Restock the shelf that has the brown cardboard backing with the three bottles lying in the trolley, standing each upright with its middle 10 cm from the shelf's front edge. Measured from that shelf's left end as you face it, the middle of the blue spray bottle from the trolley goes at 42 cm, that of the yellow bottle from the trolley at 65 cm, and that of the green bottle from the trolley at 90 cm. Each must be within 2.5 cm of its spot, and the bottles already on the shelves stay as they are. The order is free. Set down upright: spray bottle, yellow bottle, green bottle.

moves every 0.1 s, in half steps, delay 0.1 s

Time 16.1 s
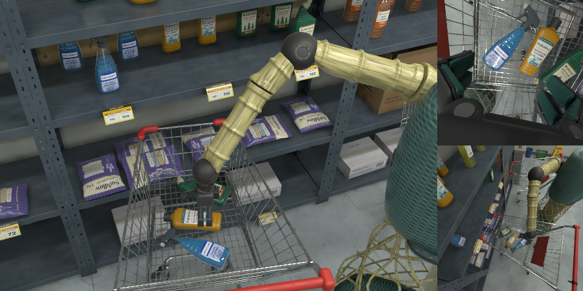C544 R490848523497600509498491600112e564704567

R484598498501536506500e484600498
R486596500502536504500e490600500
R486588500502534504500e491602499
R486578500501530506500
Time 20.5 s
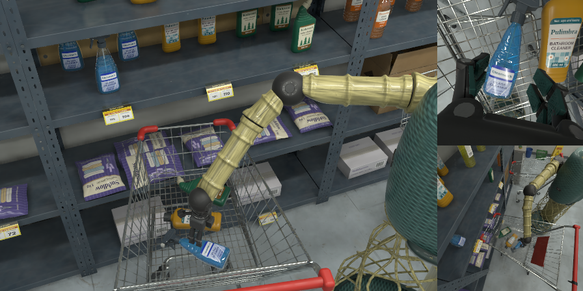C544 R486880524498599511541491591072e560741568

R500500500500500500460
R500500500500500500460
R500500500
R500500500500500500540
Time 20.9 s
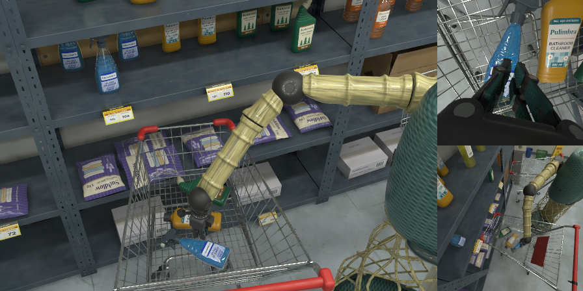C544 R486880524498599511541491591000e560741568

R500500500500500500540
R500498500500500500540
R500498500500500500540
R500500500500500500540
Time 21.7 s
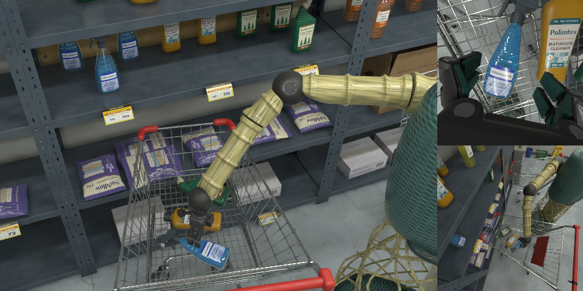C544 R486880524498599511541491591107e560741568

hold
hold
R501498498
hold
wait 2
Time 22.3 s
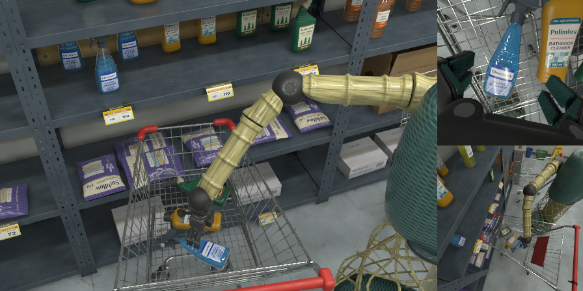C544 R486880524498599511541491591112e560741568

R500510500
R501522498
R502542497
R502560494
R502572494
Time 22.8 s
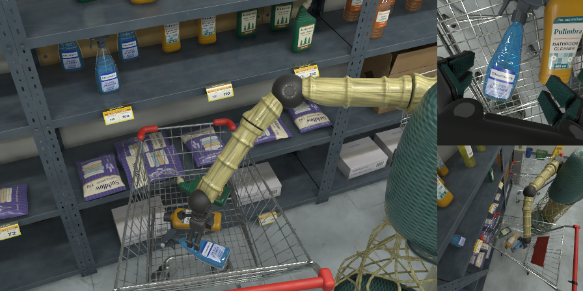C544 R486885524499599511541491591112e560745567

R502574494
R502568497
R502560501
R499550504
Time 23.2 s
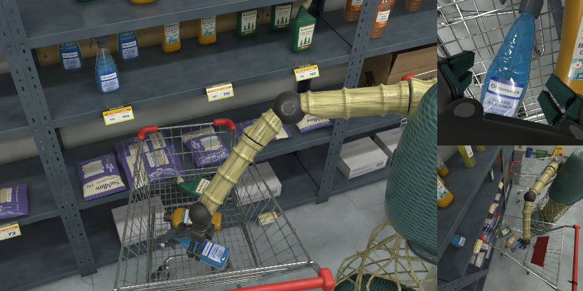C544 R487900523499599511541491591112e562760563

R499540504
R500526503
R502514501
R499506502
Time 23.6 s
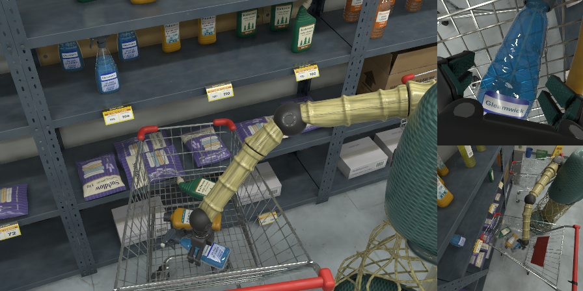C544 R487909524499599511541491591112e563769561

hold
hold
R501500498500500500460
R501498498500500500460
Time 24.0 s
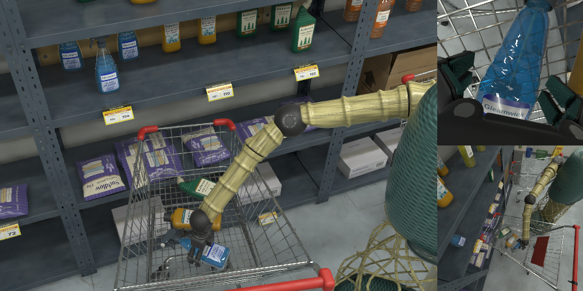C544 R487910524498599511541491591112e564770561

R500498500500500500460
R500500500500500500460
R500500500500500500490
R500500500500500500490
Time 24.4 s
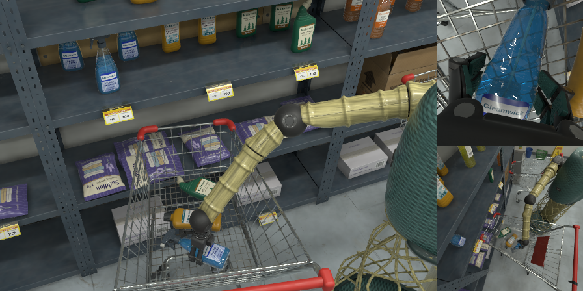C544 R487910524499599511541491591086e564770561

R500498500500500500490
R500490500
R500478500
R500454500e490450510
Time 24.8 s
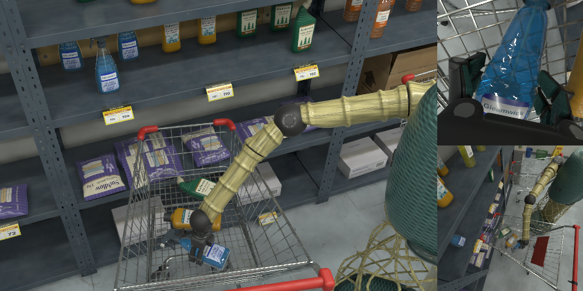C544 R487910524498599511541490591086e563769561

R500432500
R498410499
R501404498
R500410500
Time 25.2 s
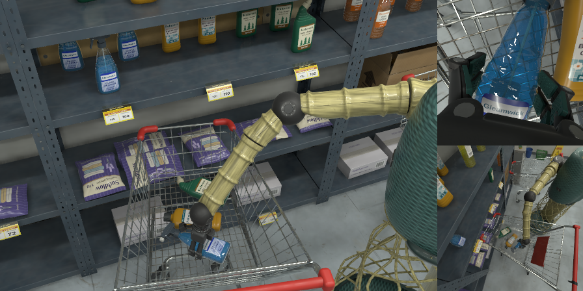C544 R487897524498599511541491591086e561756564

R500426500
R498444499
R500464500
R501482498
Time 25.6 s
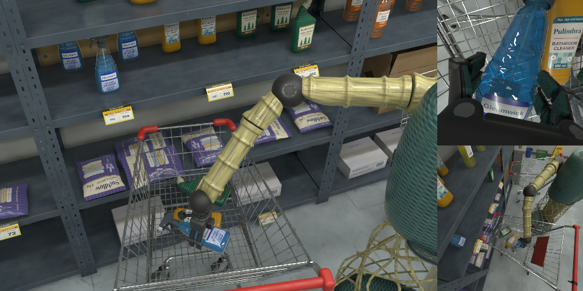C544 R487882524498599511541491591086e560742568

hold
hold
hold
R499484504502500501500
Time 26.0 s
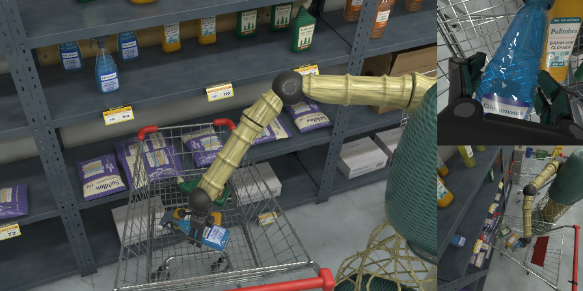C544 R487880524498599511541490591086e560741569

R497470510504502505500e498460496
R493448520506502512500
R493430527511504515500
R490410535516506519500e507412510
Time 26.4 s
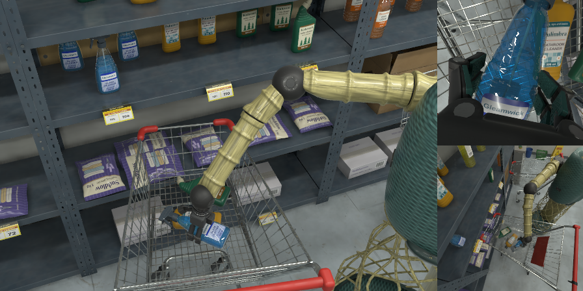C544 R486875526493599514542490590086e560733568

R487398540517506522500e511408513
R485394541517506524500e514412518
R485392541517506524500e517410504
R488394541518506523500e519410494
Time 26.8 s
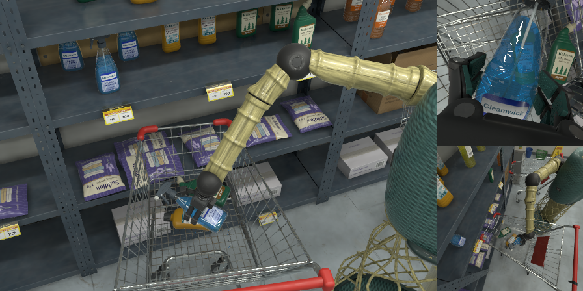C544 R483855534478594526548487587086e562713570

R487394542518506523500e521422508
R487396540517508524500e521432508
R486396544519508526500e523428495
R485398548519506526500e523428482
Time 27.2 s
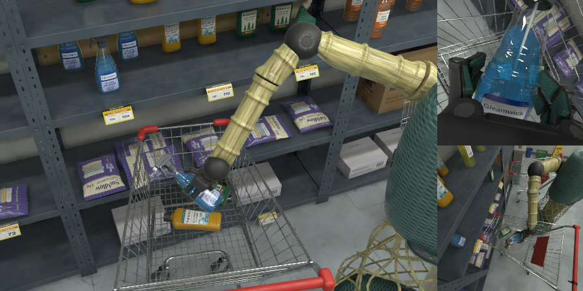C544 R480833543462584540555486582086e567696570

R483404552519506526500
R480410562519508526500
R478418573519508526500
R476424579519506526500e515480530
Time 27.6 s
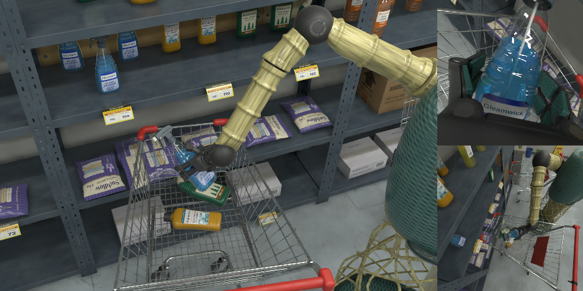C544 R476812555449568553562486578086e572681567

R475424583519508526500e514488539
R475428583519508526500e512484521
R474426582520506527500e509482504
R474426577520506527500e507486500
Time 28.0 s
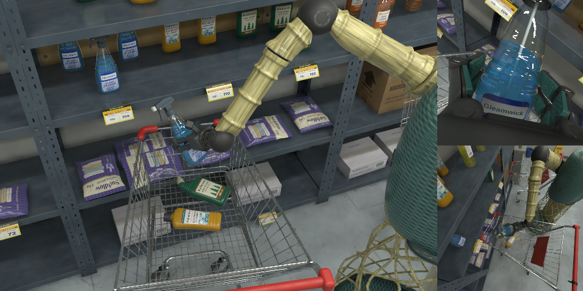C544 R470797573441550564568488572086e575677572

R476426579519506526500e506488502
R475426583518506527500e505492503
R475426583519506528500
R477428581520508527500
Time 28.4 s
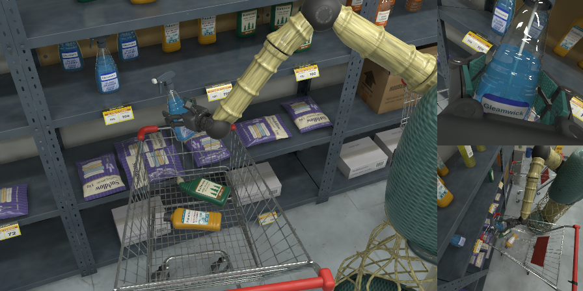C544 R464781591436528572573493568087e577674573

R475432580519508526500
R469444578515506520500
R460456580511504515500e490524517
R453472580507502510500e488532521
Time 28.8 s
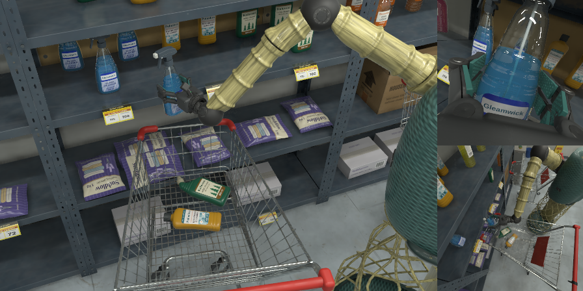C544 R458768608437506577577498563087e576676576

R446486577e484542526
R442496574
R441498576
R442500574500498500500
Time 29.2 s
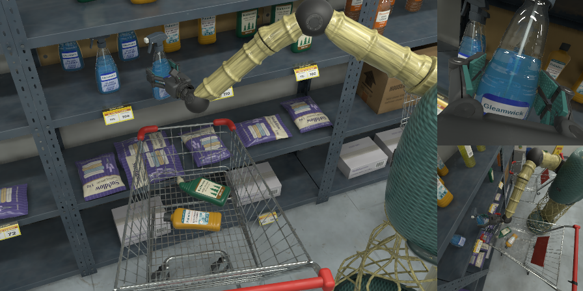C544 R446764625438500578578500562087e574685581

R442500572
R448502563
R453504555e484560516
R464504543e486552510
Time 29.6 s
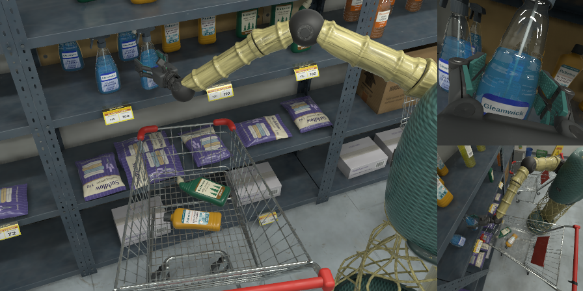C544 R434765641438500578578500562087e570698588

R474504533e490542507
R483502520
R490502510
R498500503
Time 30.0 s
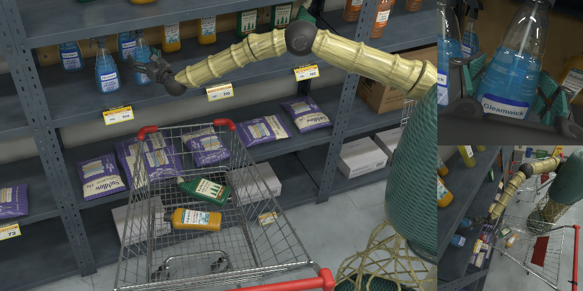C544 R427766650437500578578500563087e568707590

R500498500
hold
hold
hold
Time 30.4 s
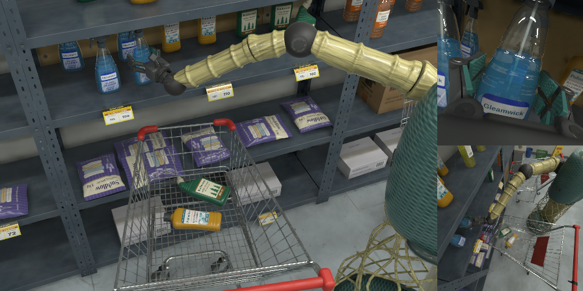C544 R427766650437500578578500563086e568708590

hold
R502496497
hold
hold
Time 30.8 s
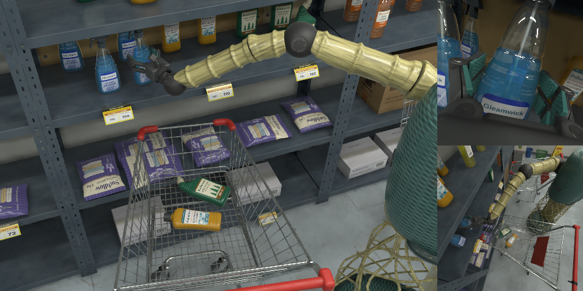C544 R427766650437501578578500563086e568708590

hold
hold
R501500498
R501504498
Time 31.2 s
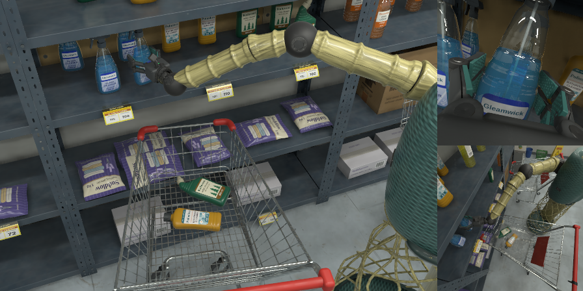C544 R427766650437501578578500563086e568708590

R501508498
R501508498
R501508498
R501506498
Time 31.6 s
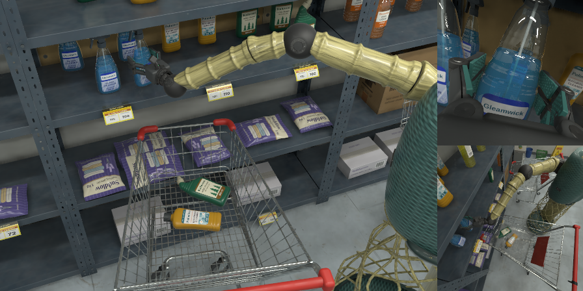C544 R427769650437501578578500563086e568710590

R501506498
R501508498
R501510498
R501508498
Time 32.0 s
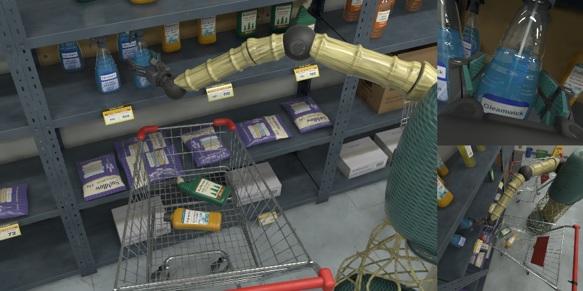C544 R427771650437500578578500563086e567712590

R501510498
R501496498
R500496500
hold
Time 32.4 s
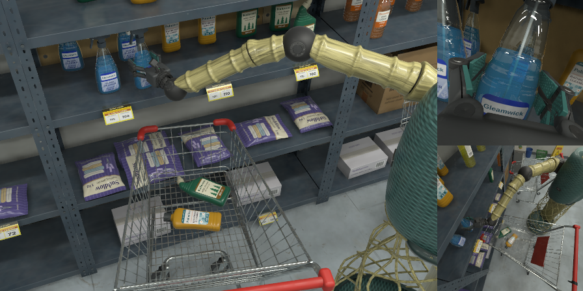C544 R427771649437500578578500563087e567712590

hold
hold
hold
R500498500502500501520
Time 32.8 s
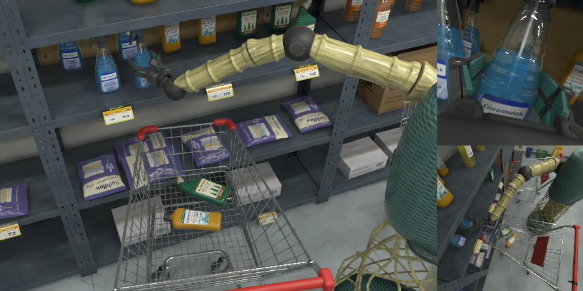C544 R427771650437501578578500563087e567712590

hold
hold
R501500498
hold
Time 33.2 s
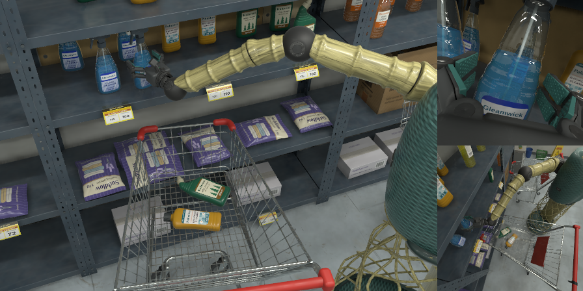C544 R427771650437500578578500563107e567713590

hold
R503498495500500500505
R511498488
R519498477
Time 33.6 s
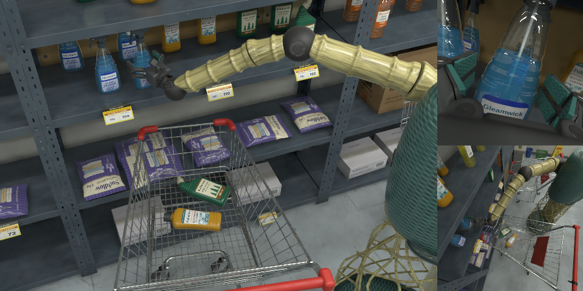C544 R427771650437500578578500563109e567712590

R529496462
R541494449
R551492435
R557490427e514430473
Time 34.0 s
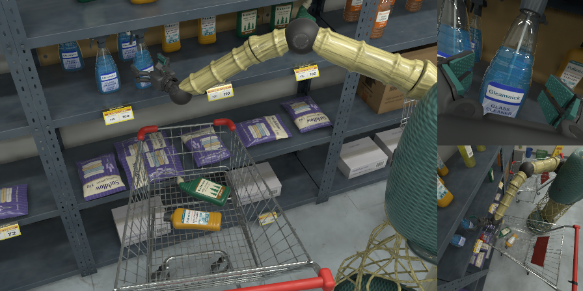C544 R433771642437500578578500563112e569703588

R560490422498502499500e514430466
R559496424496500495500
R554504428495498489500
R546518432492496484500
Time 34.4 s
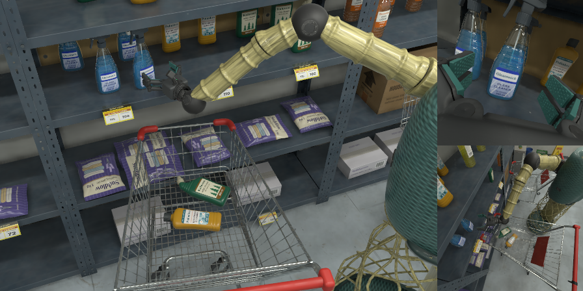C544 R446769626436501577577499564112e573688583

R537532438489494477500
R532542442488490472500e513466492
R529548445486490471500e513470495
R528550444483490468500e513476499
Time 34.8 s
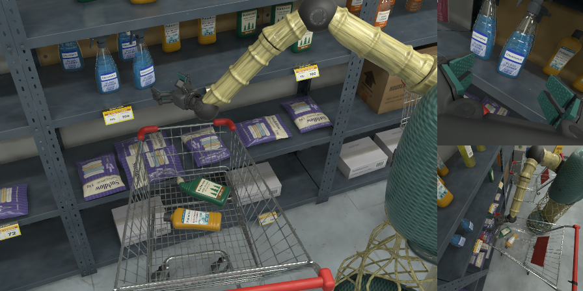C544 R455775612434516573573492568112e576679580

R527550445484488467500
R528550446484488467500
R528548446483488468500
R527548445483488468500
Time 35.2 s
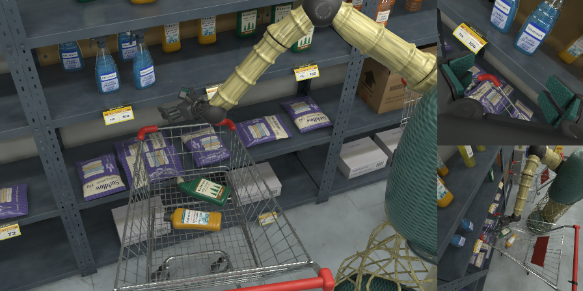C544 R461786600434540564564484575112e578674581

R528550444484488467500
R527550445484488467500
R527550445483488468500
R529550445483490468500
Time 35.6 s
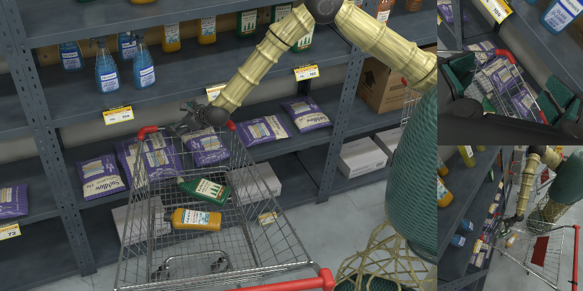C544 R467797588441561553552479582112e579673582

R531550446484490467500
R528550446486488468500
R527554448485488470500
R525564454484490471500
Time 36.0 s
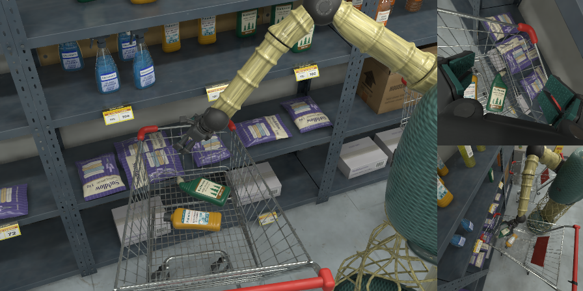C544 R473807576453578541540477589112e579676584

R521574461487490474500
R518588468489492475500
R514596473489492477500e474578516
R513604478489492480500
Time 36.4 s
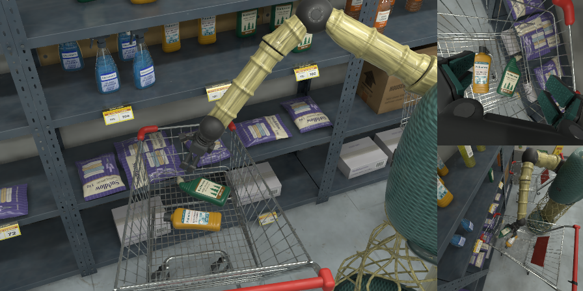C544 R478823567468590530529479593112e575688590

R513606478490492483500
R512606479490494483500
R511604481491494481500
R512606479491492481500
